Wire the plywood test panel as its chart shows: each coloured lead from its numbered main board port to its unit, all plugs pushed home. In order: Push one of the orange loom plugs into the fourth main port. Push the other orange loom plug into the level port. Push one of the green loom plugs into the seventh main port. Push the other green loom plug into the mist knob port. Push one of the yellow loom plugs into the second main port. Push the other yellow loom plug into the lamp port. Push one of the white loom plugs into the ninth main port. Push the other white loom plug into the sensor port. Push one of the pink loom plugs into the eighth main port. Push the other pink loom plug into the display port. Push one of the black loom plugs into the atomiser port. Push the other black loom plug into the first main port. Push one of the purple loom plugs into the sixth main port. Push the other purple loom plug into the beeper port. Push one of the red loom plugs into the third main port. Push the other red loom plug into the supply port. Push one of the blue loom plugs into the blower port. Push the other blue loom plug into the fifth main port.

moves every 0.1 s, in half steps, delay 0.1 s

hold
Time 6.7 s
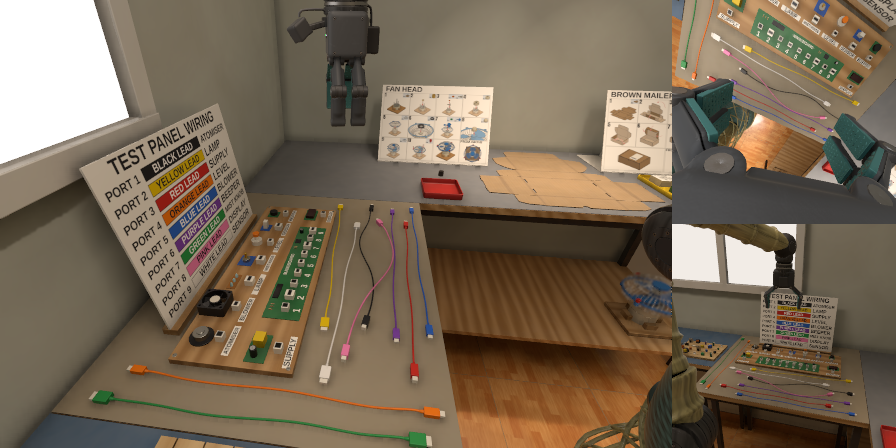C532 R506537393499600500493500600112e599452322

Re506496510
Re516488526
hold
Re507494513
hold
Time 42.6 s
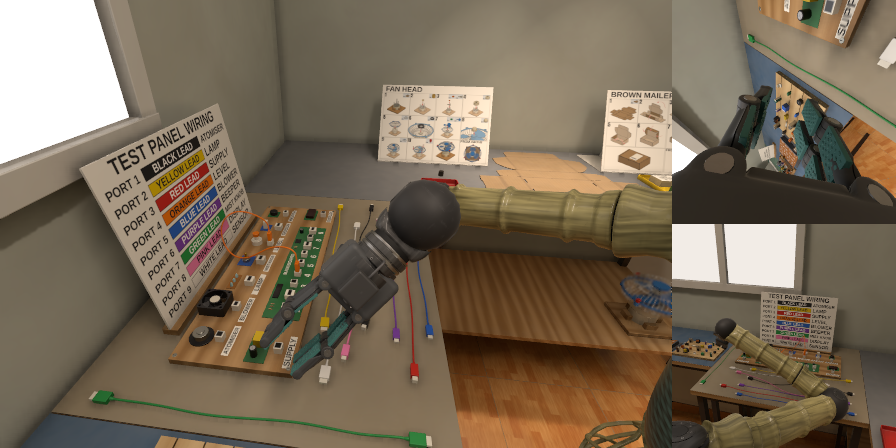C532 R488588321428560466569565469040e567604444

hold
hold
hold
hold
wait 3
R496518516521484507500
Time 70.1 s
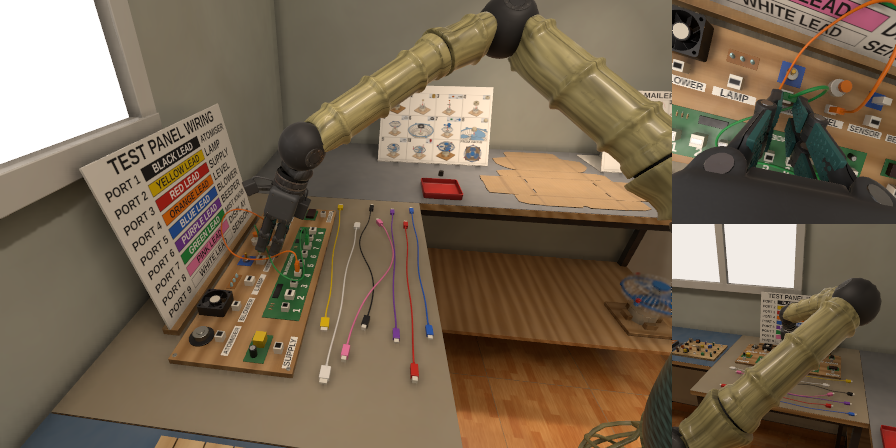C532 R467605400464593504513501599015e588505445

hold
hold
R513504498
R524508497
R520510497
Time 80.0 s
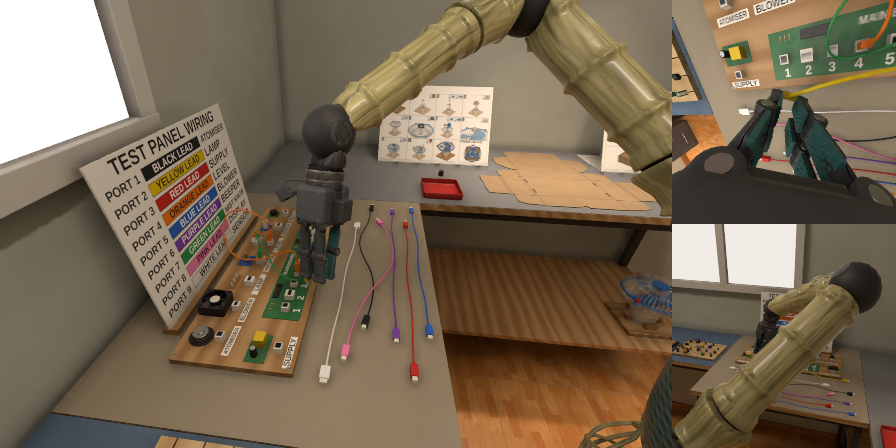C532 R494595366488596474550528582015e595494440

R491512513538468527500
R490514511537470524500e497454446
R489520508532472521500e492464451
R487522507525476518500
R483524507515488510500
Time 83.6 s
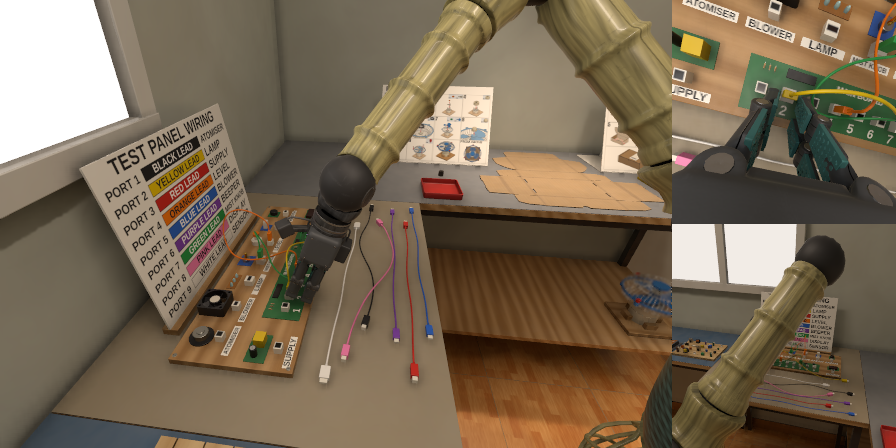C532 R487609371465593505513500599022e586483421

R548450494505492491500e544482519
R561452500511484483500e543486518
R562464524518476474500e536496526
R553472553522470466500e526510532
R533484588523466460500e511518531
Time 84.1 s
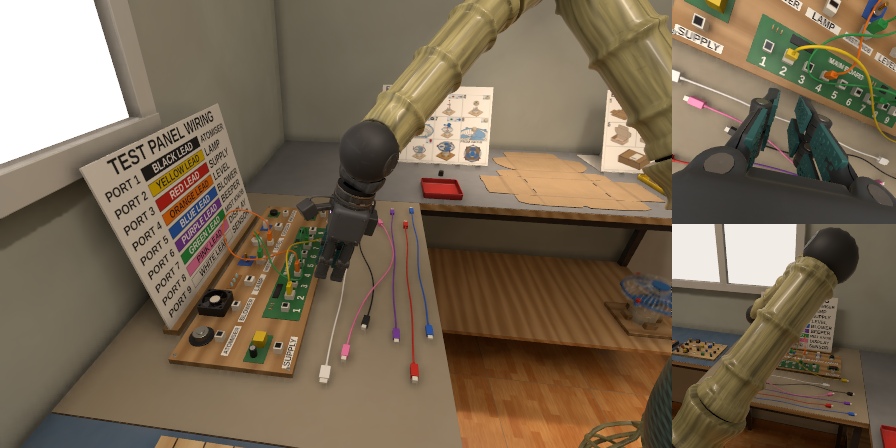C532 R501598374477597511498488599022e597479426

R515490609527462458500e494522524
R505494618528462456500e481520510
R503494619529462454540e473516499
R501494618530460457540e471512491
R499494617531460458540e469510486
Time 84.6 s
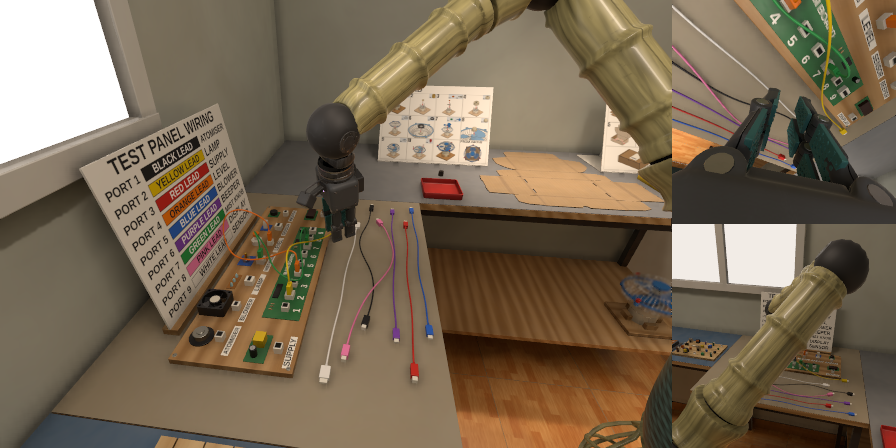C532 R505595404508594532456474586022e597484432

R500496615531460458540e466510482
R498496614530460457540e466508480
R499496613530460457540e466506478
R498496612531460458538e468508479
R498498607530462460500e469508481
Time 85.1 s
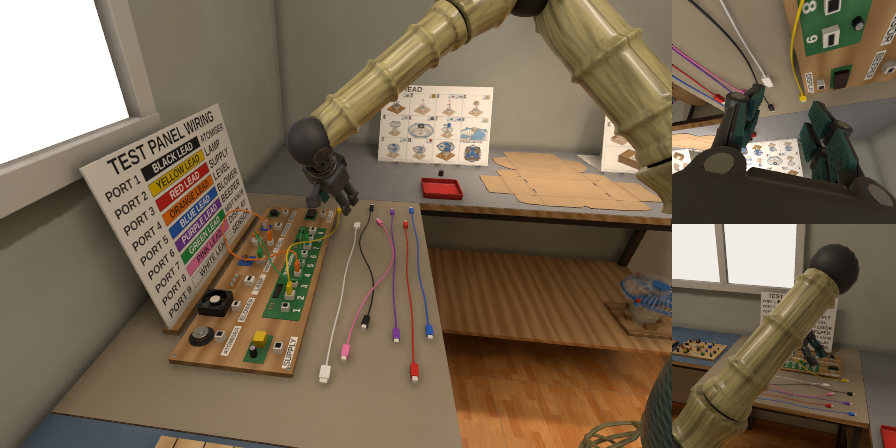C532 R504594436524575561420480556062e589487429

R500504599528464460500e471510482
R501516584525468466500e473512488
R501528566521474473500e472516492
R500536543514482482500
R500536525507490490500
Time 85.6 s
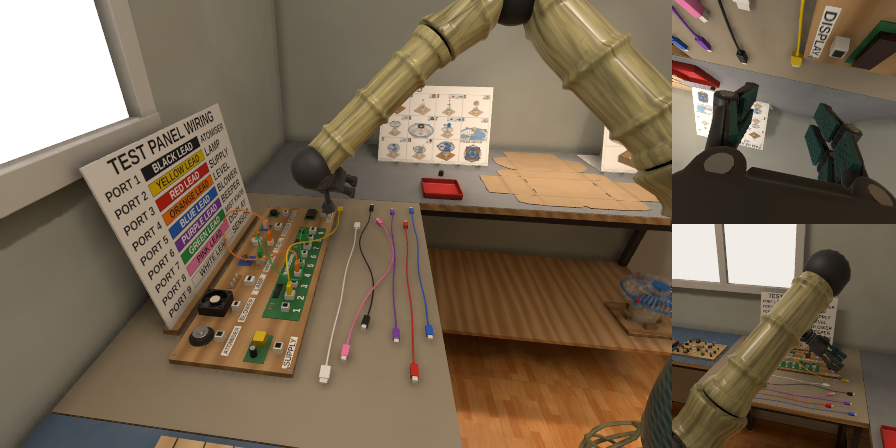C532 R504598458523553582404499528070e582490426

R502524510
R501510503
hold
hold
R500500500500500500460
R500500500500500500460
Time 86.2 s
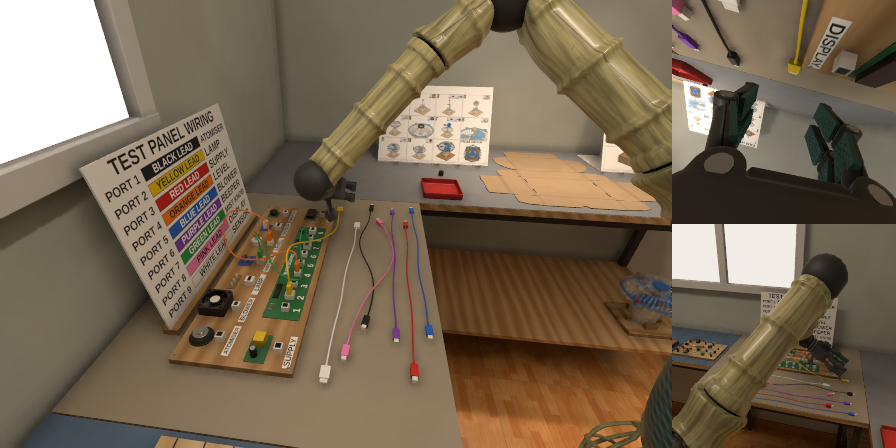C532 R504603461522550584403500526070e579493425

R501500498502500501460
R501498498502500501475
hold
hold
R500502500
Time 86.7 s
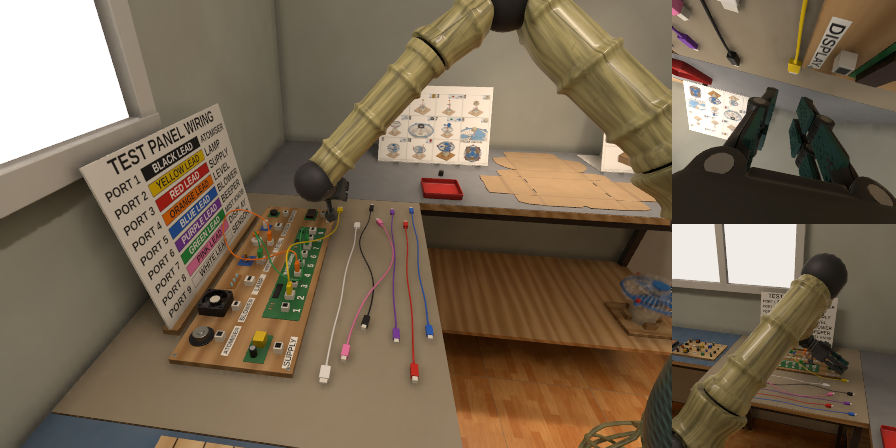C532 R504603461522550584403500526027e579493425

R502518505500498500500
R503534511e493520512
R503540511e492524516
R502536510
R502526505
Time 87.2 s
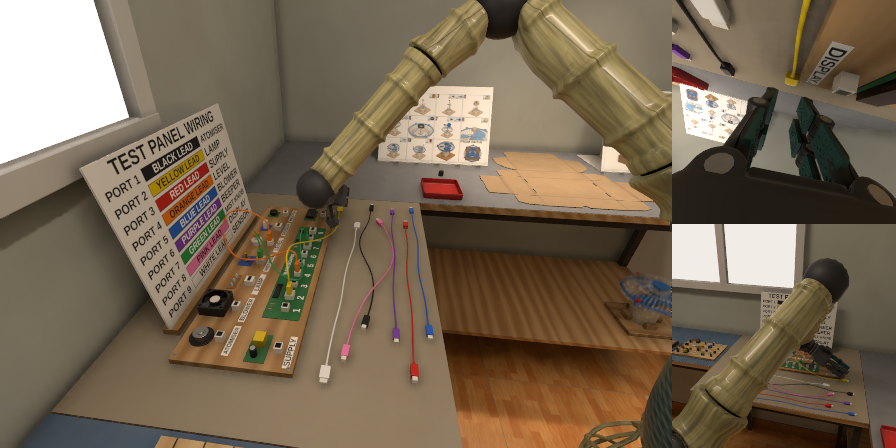C532 R505609463522550584403500525027e577496427

R502520501
R501514498
R501512498
R500514500498498499473
hold
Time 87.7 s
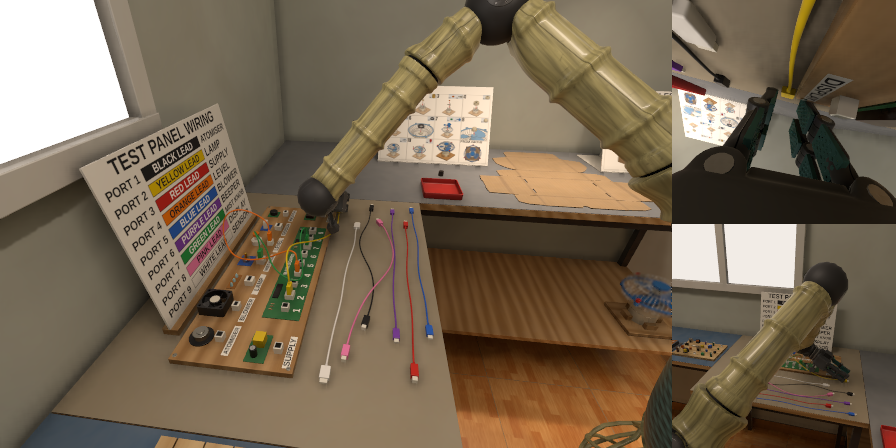C532 R505613463521549584403499525027e575498427

hold
hold
hold
hold
R500494487494502499500
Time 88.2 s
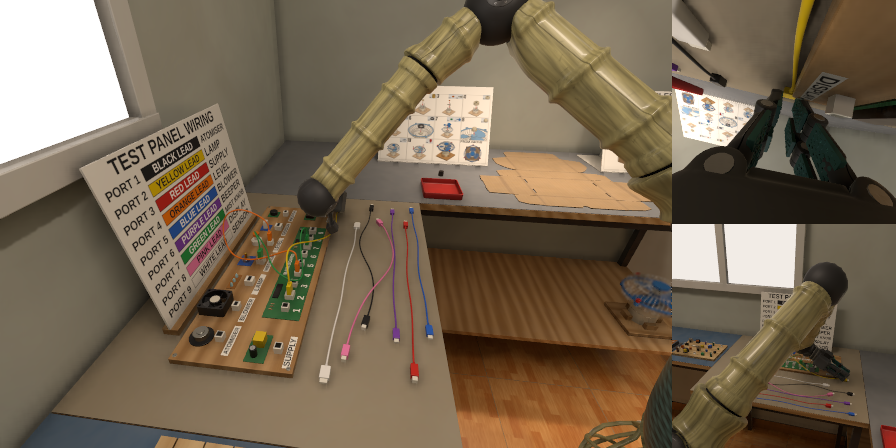C532 R504613464520549585403498524015e575498427

R494474477491506504500e516486504
R486448466488512514500e528478506
R480428456485520524500e538470509
R477418436480526533500e543466509
R481428424477530535500e543468509
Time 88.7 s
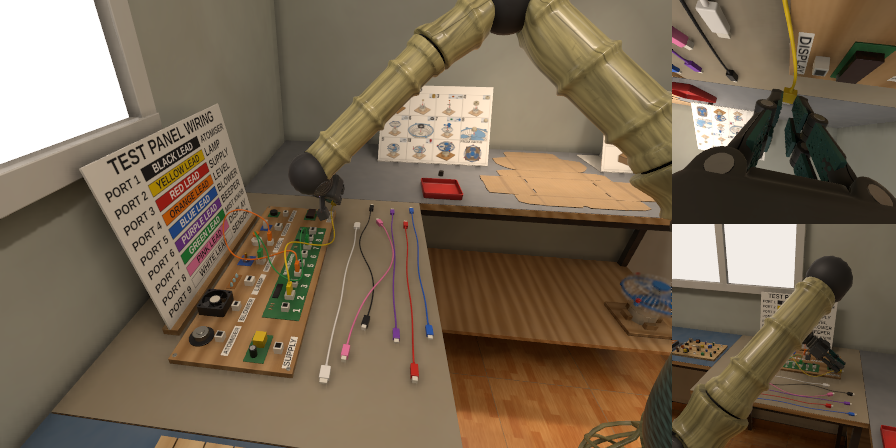C532 R501601455522560577407489536015e581494428

R487446409475534539500e538474509
R490458395473536542500e537478508
R490464386471536541500e537480508
R493468385471536541500e536482510
R494472384473536542500e536482510
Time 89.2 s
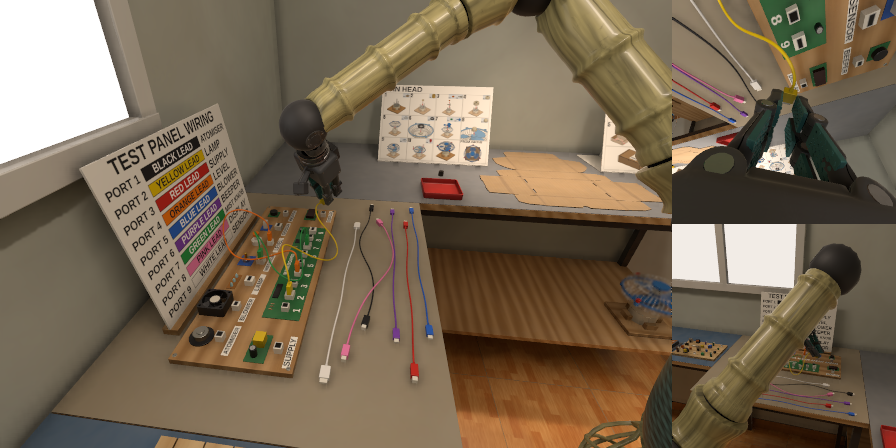C532 R498588428515584553432470567015e591487430

R494474384473534542500e535482507
R489474383470534543500e532482503
R481478386470536543500e524484501
R458486396470536543500e506490494
R433496408470534543500e489498487
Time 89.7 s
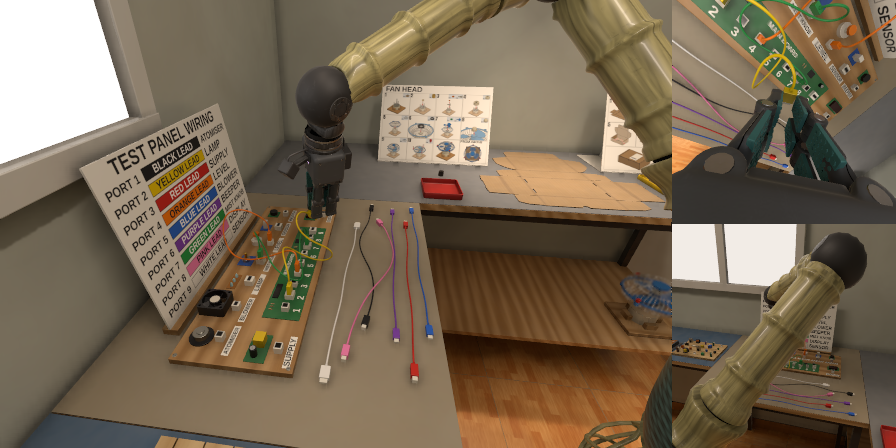C532 R494581397492596528471471591015e599481430

R417510422470534543500e474504484
R412524435473534542500e466508480
R427550459476532542500e465510484
R445574480478528538500
R463576494481520531500
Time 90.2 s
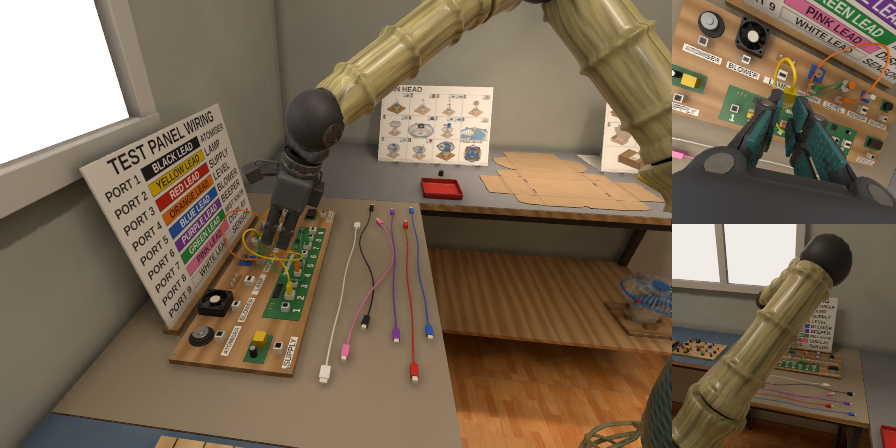C532 R474589380463592512509490599015e591482424

R473568499487514520500
R479552500493510512500e473512486
R483538502496504507500e479514493
R489524503
R492512503
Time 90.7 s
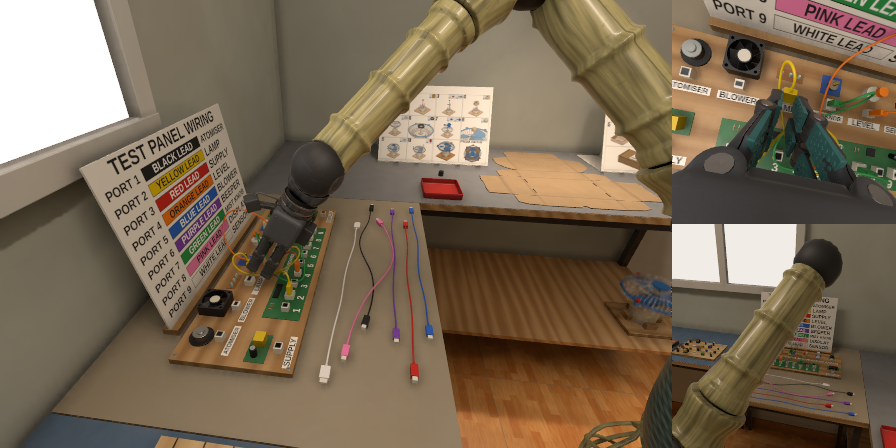C532 R467604380451587508519501598015e583485420

R496506500
hold
hold
R500500500
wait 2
R504478500
R510456498
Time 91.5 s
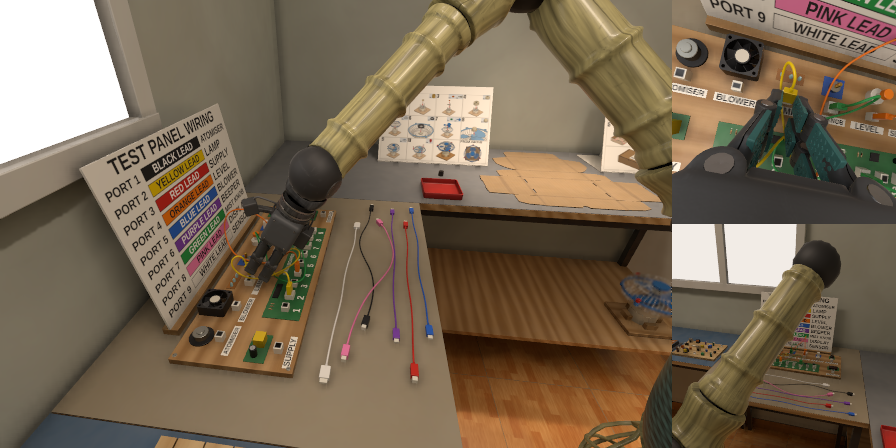C532 R466605381451587508519501598015e582486420

R520434497e540478514
R529428497501500498500e550478522
R548432503503494495500e560478527
R567446506507486490500e565484535
R570466510512476481500e552498539
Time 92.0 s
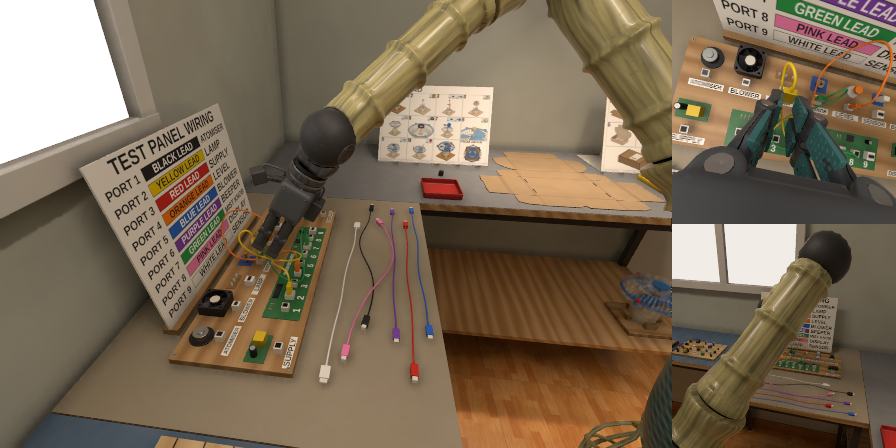C532 R473589381452587508517500599015e594480424

R563484513516468474500e535508537
R564496516520462470500e525512534
R569498519522458466500e521512529
R566500530522456466500e516512525
R559508542525456466500e511514522
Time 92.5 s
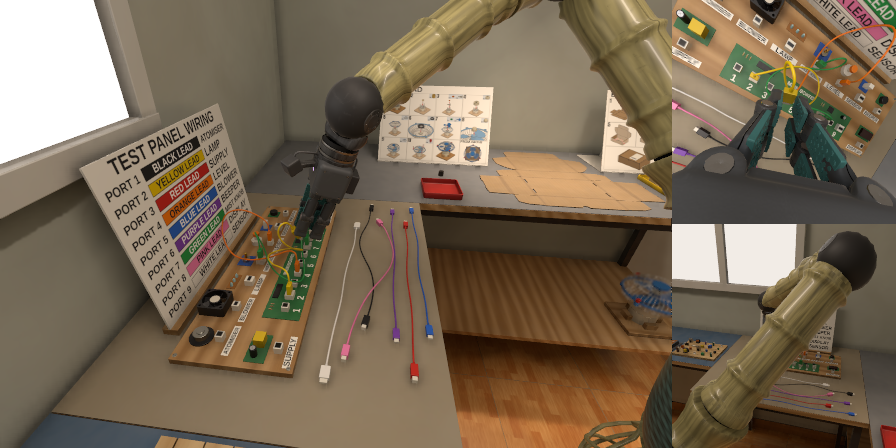C532 R492584385469594511485484597015e605481434

R545516556525454466500
R533522565523454465500
R524524569525454466500
R517526570525454466500e478512500
R515526569525456466500e473514499
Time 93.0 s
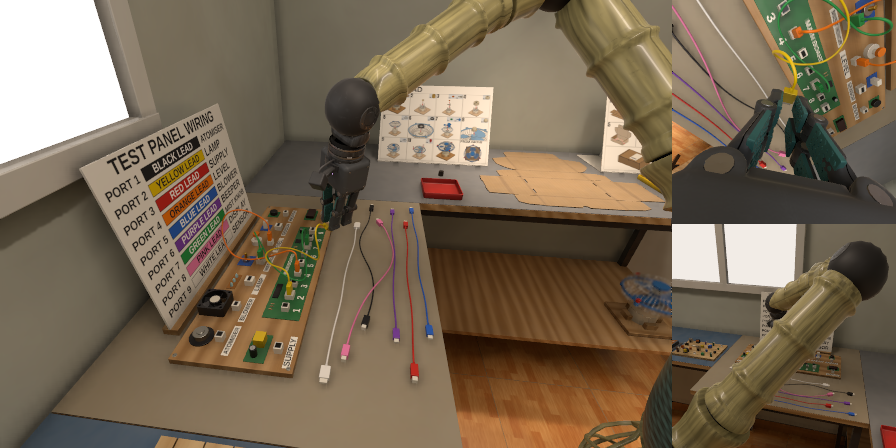C532 R503588401491597524440475576015e606485439

R515528571527456467500e475510496
R514530568527454467500e475508491
R514530564525454466500e474508489
R510532557523458469500e474506489
R507536551521462473500e472508490
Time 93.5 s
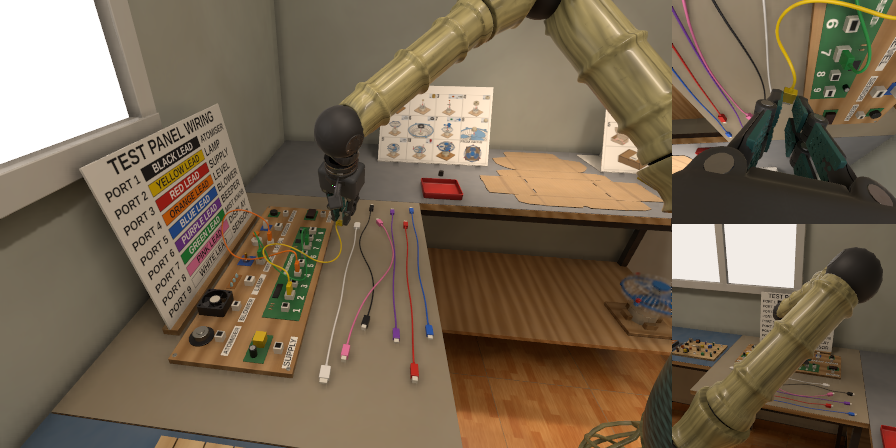C532 R507595419506589545409486538015e600488438

R504544543518470478500e470512493
R501548537513478484500
R500546525506486492500
R500540513504494497500
R503528504
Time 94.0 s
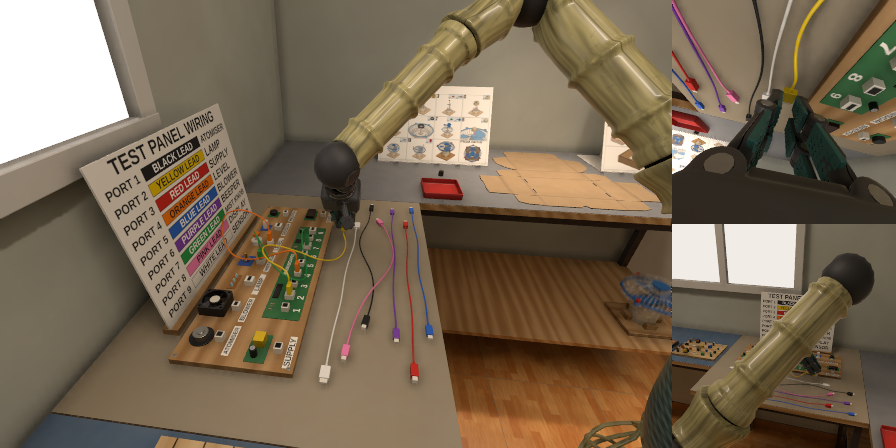C532 R508607431508581559401500514015e593491437

R500514500500500500511
R501504498
hold
hold
hold
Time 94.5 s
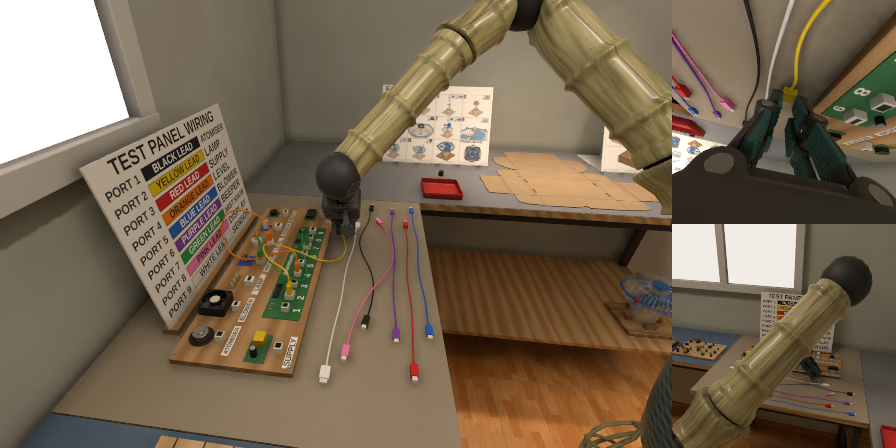C532 R508611431508580559401500513015e591493436

R500500500
hold
hold
hold
R499488497507500499500e492496489
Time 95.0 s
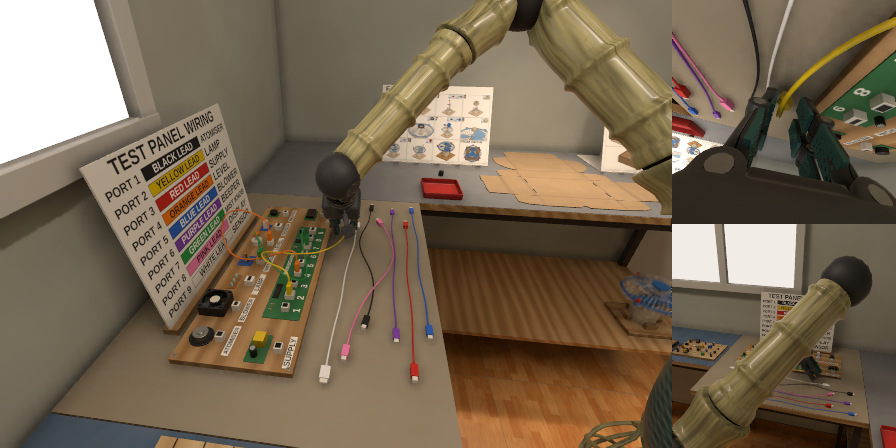C532 R508611431508580559401500513026e591493437

R498478495517500498524e480486469
R498478490530500495500e457478439
R498484487541500495500e437478417
R499488486547500493500e426486404
R498488487548500494500e424494399
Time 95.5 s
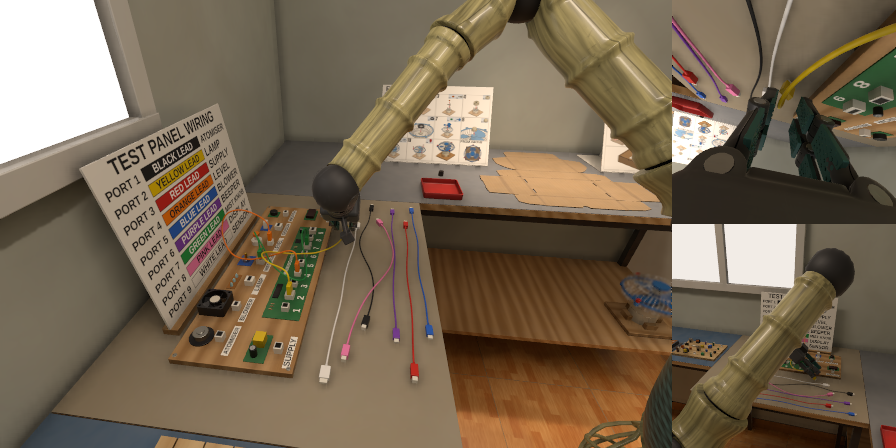C532 R508607430510566574401500513026e583489425

R498490487544500494500e430502406
R498492490537500495500e441508424
R498494495522500496500
hold
hold
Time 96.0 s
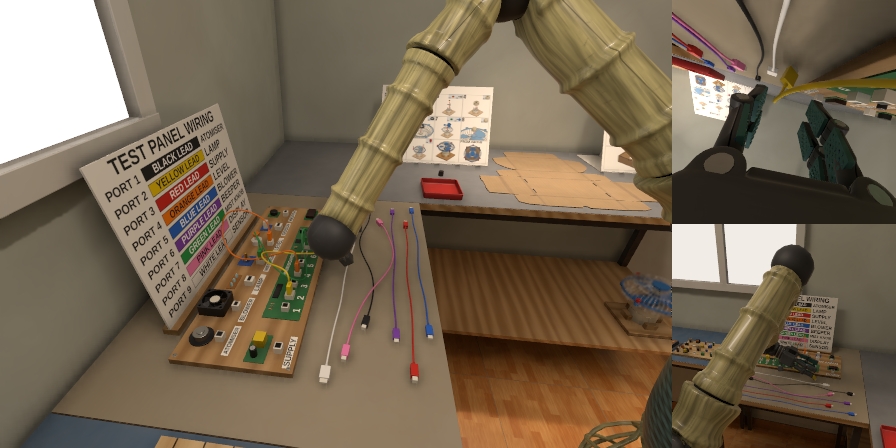C532 R508605427512536592401500513050e567489404

hold
hold
hold
hold
hold
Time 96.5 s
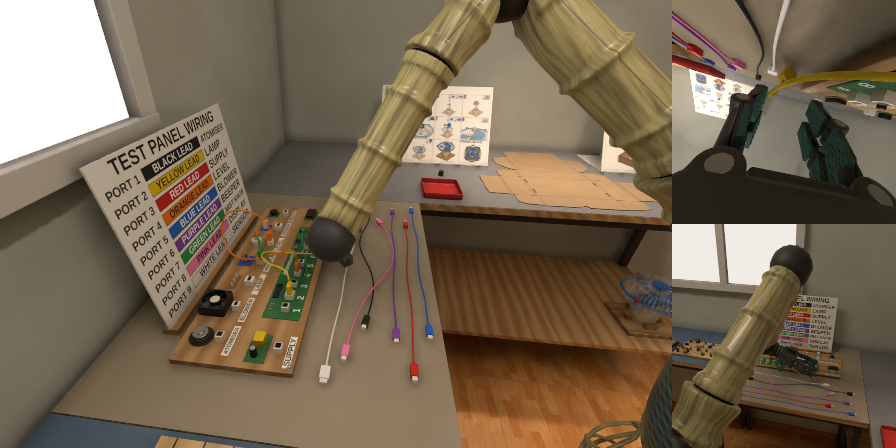C532 R508605427513536592401500513050e567489404

hold
hold
hold
hold
hold
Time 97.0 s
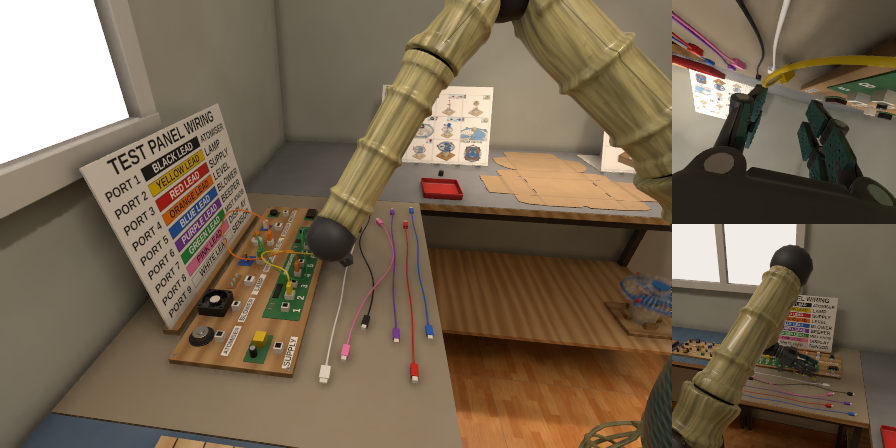C532 R508605427513536592401500513050e567489404

hold
hold
hold
hold
hold
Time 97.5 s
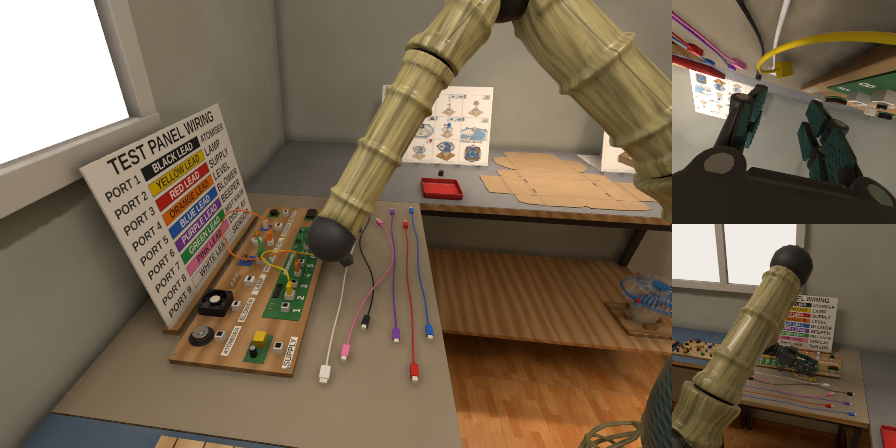C532 R508605427513536592401500513050e567489404

hold
hold
hold
hold
hold
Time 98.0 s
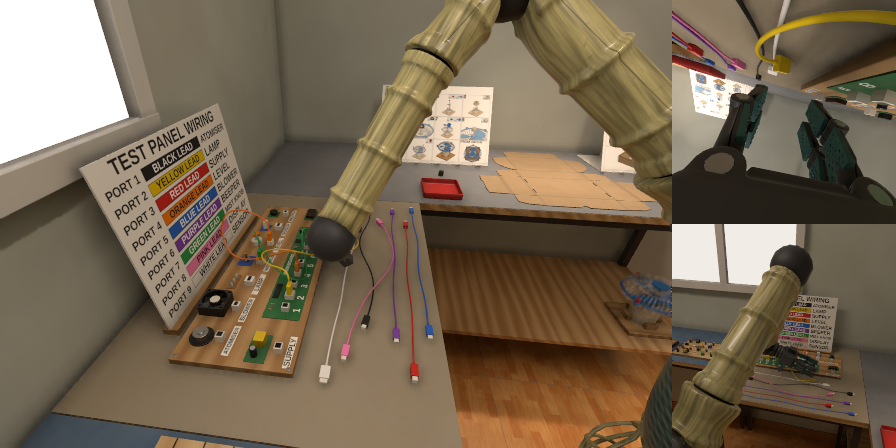C532 R508605427513536592401500513050e567489404

hold
hold
R509502491500486500476
R516504483500472500500
R522502480500466500500e526476502
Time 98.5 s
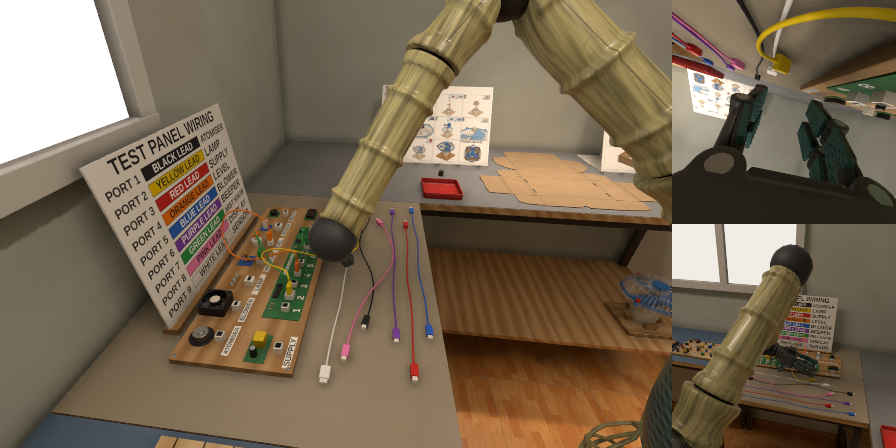C532 R508606426509536593400500509050e568488403

R523504478500462500500e530476507
R525506479500460500500e532474508
R525504479500460500500e530476507
R522502480500464500500e527478510
R517504484498472499500
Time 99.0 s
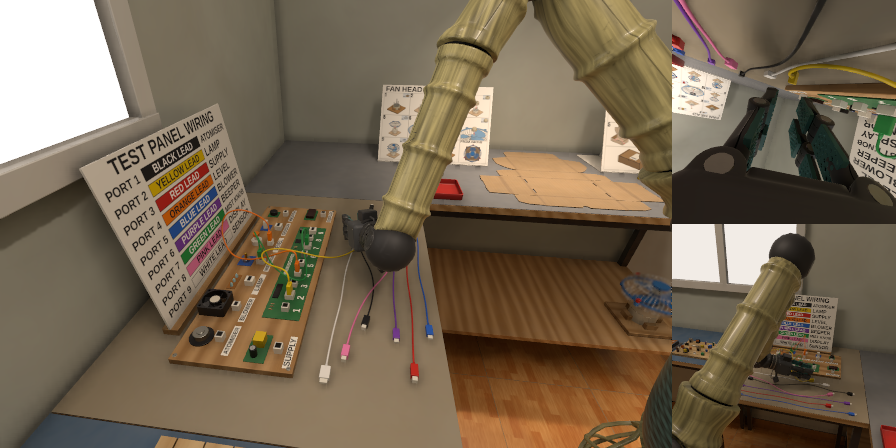C532 R514607421476535590404500474026e575482404

R509504491498484499500
hold
hold
hold
hold
R500508504500500500491
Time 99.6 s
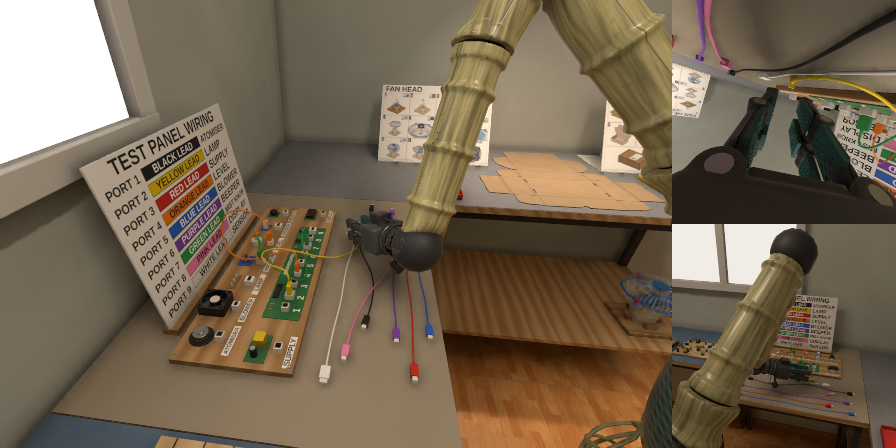C532 R517607419464536586408500461026e578480406

R498518508
R496522507
R499518502
R501512498
R501508498
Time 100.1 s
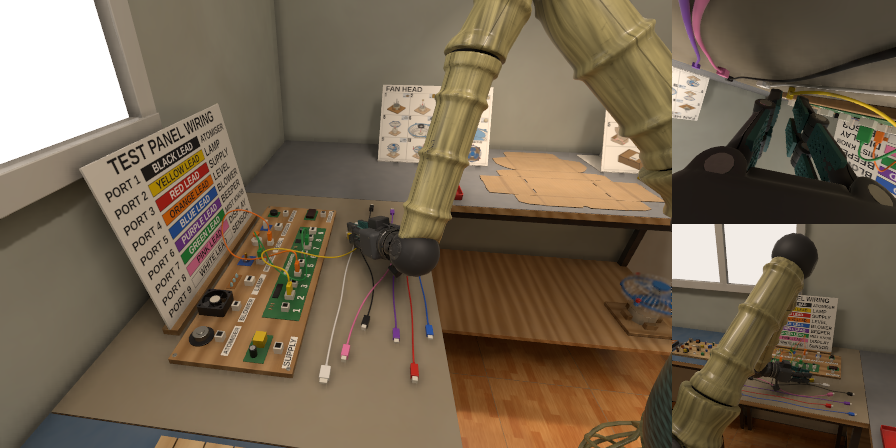C532 R516611420464536586408500461017e575482406

R500504500
hold
R500500500500500500483
hold
hold
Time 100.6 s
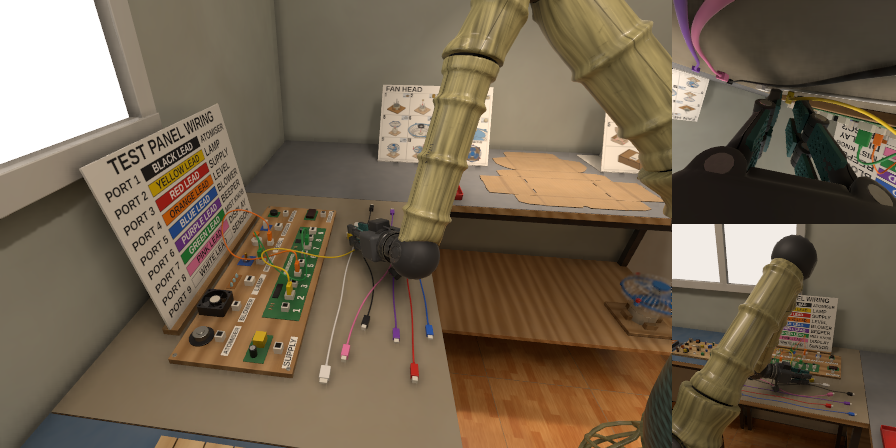C532 R516613420464536586408500461017e574483406

hold
hold
hold
R506480501501502503500e517488507
R512466502499504506500e532480512
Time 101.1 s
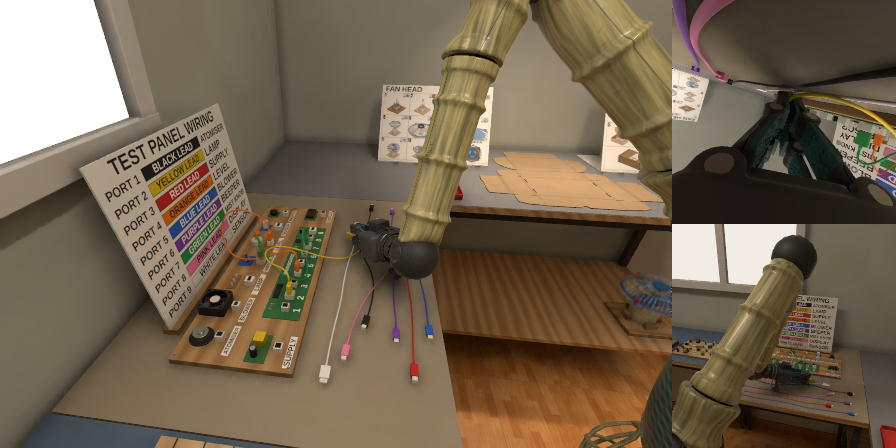C532 R516613420464536586408500461002e574483406

R515472501493512517500
R512488502492520528500
R510496503491528534500
R512498502488532539500e496520525
R515498501488534544500e498522533
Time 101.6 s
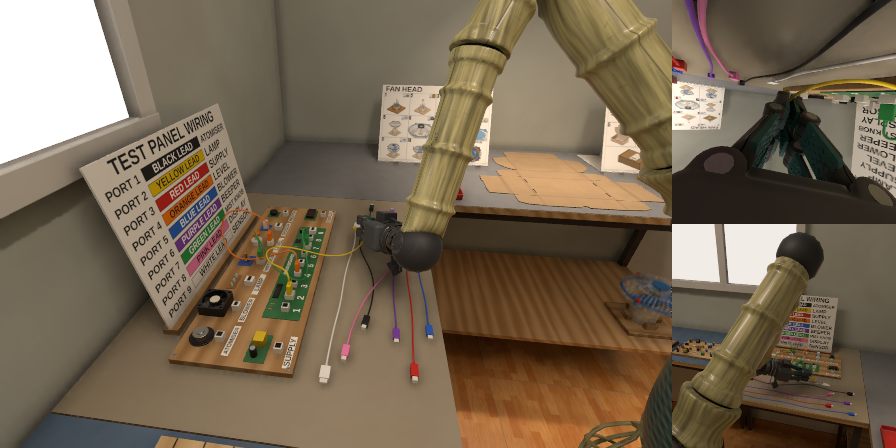C532 R520607421469535589405480475002e578482410

R515500501486536547500e499522531
R515502501486536547500e501522532
R516504499487536545500e501522532
R516506499486536547500e506522532
R513506500486538547500e507520533
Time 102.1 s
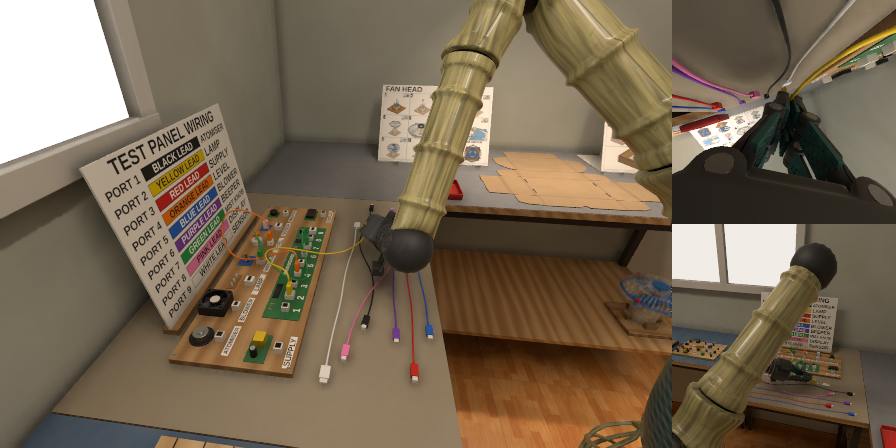C532 R524608421484537592420440511002e579488419

R513504498486538547500e511520535
R513506498486536547500e513518536
R513508498487536545500e514518537
R510510498486536544500e517518536
R508510497487532543500e518516534
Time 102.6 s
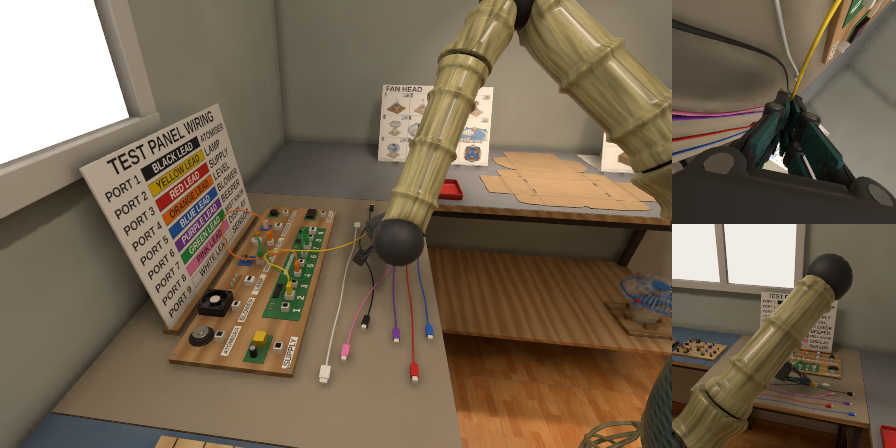C532 R528609421498546589463417542002e582493429

R508508497488528539500e518514530
R508512497490524531500e514514525
R507514499492518523500e509514521
R503508499496510512500e503508511
hold
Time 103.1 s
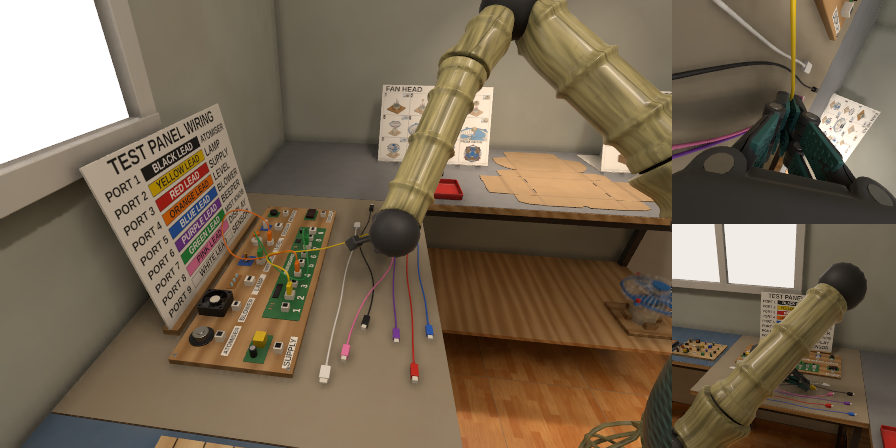C532 R530613420503555583503417555002e586497436

R501500498
R503500499500500500500
hold
hold
R498498499500500500514
